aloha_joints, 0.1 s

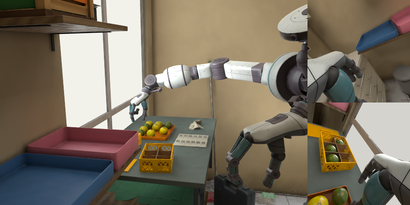R joints -54 113 66 57 134 -51 -56, 804 -690 122, 3 2 -100, 88 48 3, 33, tips 22 21 153, 22 94 155, 9 55 92. L joints 131 106 -92 136 62 -61 45, 536 489 273, 21 3 -98, -97 -13 -21, 59, tips 21 -18 154, 34 -97 155, 9 -98 155. Torso joints 416. Base. Camera 788 1089 574, -5 -98 -19, -100 5 -2
[2.293, 1.846, -1.614, 2.381, 1.081, -1.072, 0.778, 0.50, 0.021, -0.018, 0.154, 0.034, -0.097, 0.155, 0.009, -0.098, 0.155, -0.936, 1.968, 1.152, 0.990, 2.346, -0.887, -0.973, 0.28, 0.022, 0.021, 0.153, 0.022, 0.094, 0.155, 0.009, 0.055, 0.092, 0.416, 0.000, 0.000, 0.000]

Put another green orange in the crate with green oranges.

[2.293, 1.845, -1.614, 2.380, 1.080, -1.073, 0.778, 0.50, 0.021, -0.018, 0.154, 0.034, -0.098, 0.155, 0.009, -0.098, 0.155, -0.967, 1.954, 1.172, 0.883, 2.401, -0.969, -1.088, 0.27, 0.022, 0.021, 0.153, 0.022, 0.095, 0.155, 0.009, 0.055, 0.092, 0.416, 0.000, 0.000, 0.000]
